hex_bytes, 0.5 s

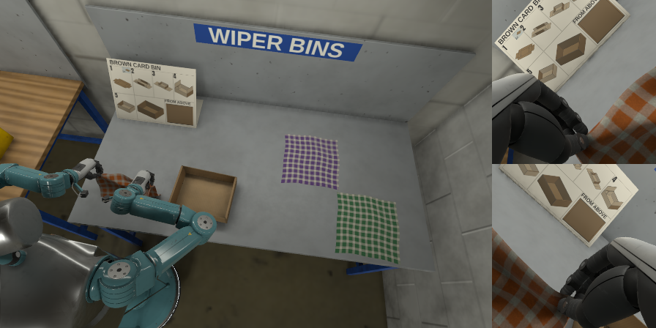R -362 1032 406, 2 99 14, 21 -14 97, 0, tips 17 42 123, 22 56 124, 4 53 123. L -576 1033 453, 3 99 14, -21 14 -97, 0, tips 15 -43 123, 20 -55 125, 4 -55 124. Base. Camera 1978, 4 90 44, 100 -5 0

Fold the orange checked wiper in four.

7F89659348CA7F7804FFF80080080080080080080080080080869B93172F7FD7FFFFF800800800800800800800800800800800800
